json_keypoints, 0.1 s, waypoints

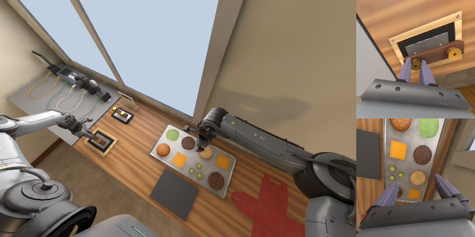R 459 25 249, 3 7 -100, 94 34 5, 94. L 189 747 88, 0 0 -100, -51 -86 0, 25. Base. Camera 217 31 908, 42 23 -88, 47 -88 0
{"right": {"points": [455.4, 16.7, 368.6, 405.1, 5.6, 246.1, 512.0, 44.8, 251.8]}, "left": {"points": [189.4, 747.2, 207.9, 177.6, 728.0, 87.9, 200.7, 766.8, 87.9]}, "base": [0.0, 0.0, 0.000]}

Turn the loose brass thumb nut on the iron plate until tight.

{"right": {"points": [455.6, 16.9, 368.7, 405.3, 5.8, 246.2, 512.2, 45.0, 251.9]}, "left": {"points": [190.3, 747.4, 208.0, 182.8, 740.7, 88.0, 197.1, 754.7, 88.0]}, "base": [-0.4, 0.0, 0.000]}
